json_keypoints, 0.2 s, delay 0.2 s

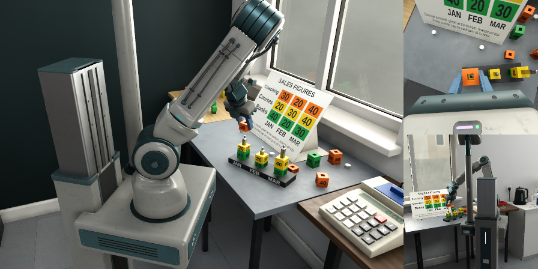R 230 461 929, 22 41 -89, 87 -49 -1, 35. Base. Camera 342 -651 1414, -22 87 -43, 97 25 0
{"arm": {"points": [203.7, 411.7, 1035.4, 205.7, 474.4, 929.4, 253.8, 447.2, 928.7]}, "base": [0.0, 0.0, 0.000]}

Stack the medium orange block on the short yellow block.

{"arm": {"points": [202.7, 411.1, 997.3, 220.2, 465.2, 891.2, 237.6, 455.4, 890.9]}}
